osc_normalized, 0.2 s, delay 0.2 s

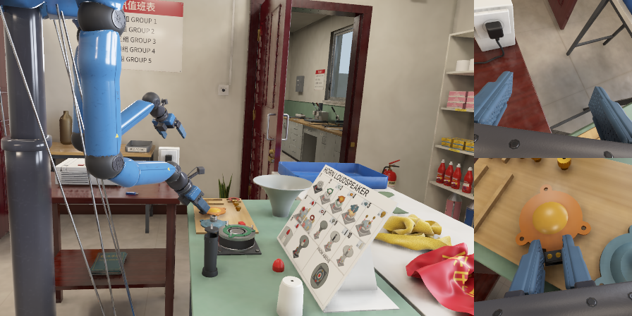R 457 47 43, 66 24 -71, 34 -94 0, 25. L 429 421 276, 56 45 -70, 69 -71 11, 94. Base. Camera 13 -1237 493, 40 90 -18, 92 -40 5

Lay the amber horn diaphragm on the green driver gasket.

[0.000, 0.000, 0.034, 0.000, 0.000, 0.000, 1.00, 0.000, 0.000, 0.000, 0.000, 0.000, 0.000, -1.00, 0.000, 0.000, 0.000]
